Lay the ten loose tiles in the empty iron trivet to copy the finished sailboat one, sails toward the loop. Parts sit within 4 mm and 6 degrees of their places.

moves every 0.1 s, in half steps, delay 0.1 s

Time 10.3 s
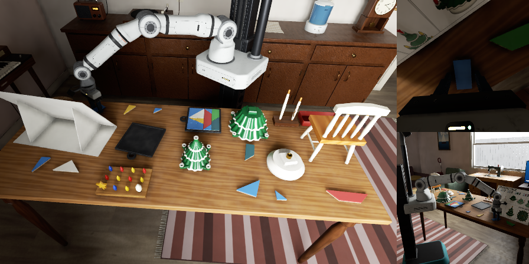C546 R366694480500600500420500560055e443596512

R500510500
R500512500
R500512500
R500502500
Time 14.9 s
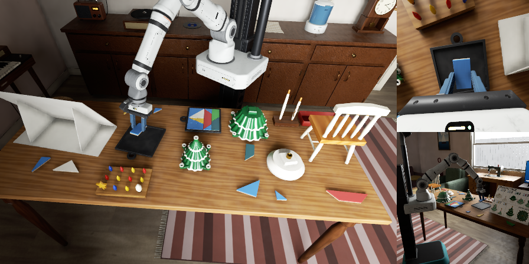C546 R438676420492599490405496530038e485561481

R543550467515494489500
R528546481509496491500
R513534492503498495500
R504520498
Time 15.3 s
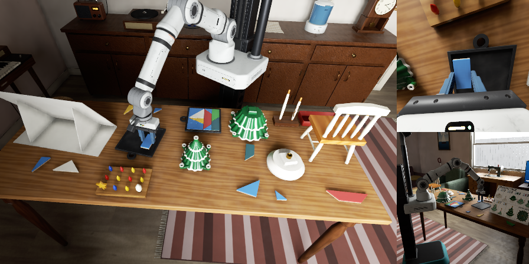C546 R447686414500600500403500526038e485571474

R500508500
hold
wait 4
R500502500
R500506497
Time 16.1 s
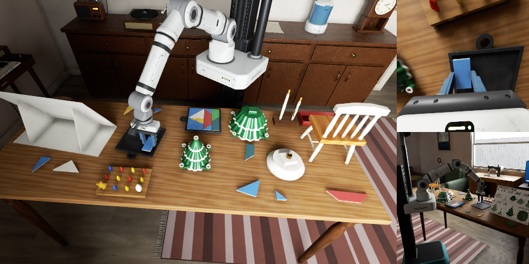C546 R447687413500600500403500526038e485572474

R500508497
R500510497
R500508500
R500508500
